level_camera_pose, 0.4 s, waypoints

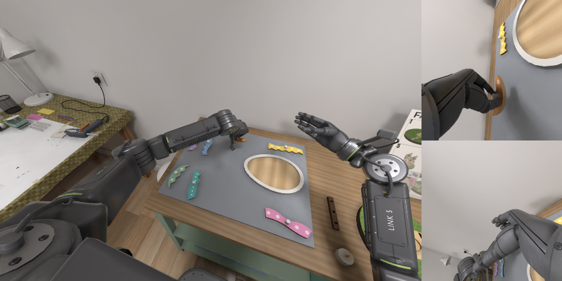R 272 290 366, -93 -14 35, 32 20 93, 81, tips 13 -10 103, 18 89 104, 3 90 105, -11 90 102, -24 88 86. L 115 487 510, -14 90 40, -91 4 -42, 2, tips 13 -30 104, 13 -52 105, 5 -37 60, -9 -34 54, -18 -33 48. Base. Camera 562, 0 71 71, 100 0 0
R568573342407486535532520593081t500500500i500500500m500500500r500500500l500500500 L529622377486590540409504458002t500500500i500500500m500500500r500500500l500500500 B500500500

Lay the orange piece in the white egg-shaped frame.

L533620368506590542400504506000t500498499i500501499
